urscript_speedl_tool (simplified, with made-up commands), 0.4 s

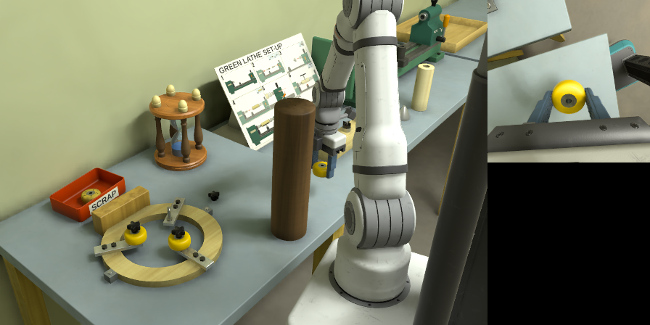R 212 754 1208, 0 100 1, 62 0 -79, 51. Base. Camera 837, 0 52 85, 100 0 0

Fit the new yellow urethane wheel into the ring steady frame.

speedl(in_tool([-0.017, -0.005, -0.208, 0.00, -0.01, -0.09]), a=5)
rq_move(159)
set_base([0.000, 0.000, 0.000])
